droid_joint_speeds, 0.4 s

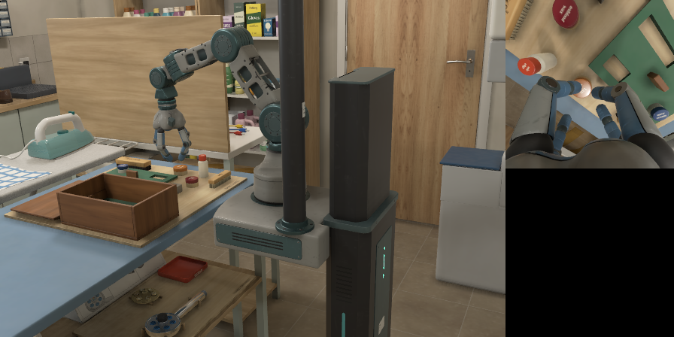R joints 68 -67 30 88 2 63 -3, 550 -175 78, -2 -2 -100, 100 -1 -2, 44, tips 0 -33 157, 18 0 157, 0 31 157, -66 0 157. Torso joints 574. Base. Camera -558 1188 584, 48 -82 -31, -87 -49 -4

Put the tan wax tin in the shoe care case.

[0.01, 0.01, 0.07, -0.03, -0.02, -0.02, -0.03, 0.72, 0.000, 0.000, 0.000, 0.000, 0.000, 0.000, 0.000, 0.000, 0.000, 0.000, 0.000, 0.000, 0.000, 0.000, 0.000, 0.000]
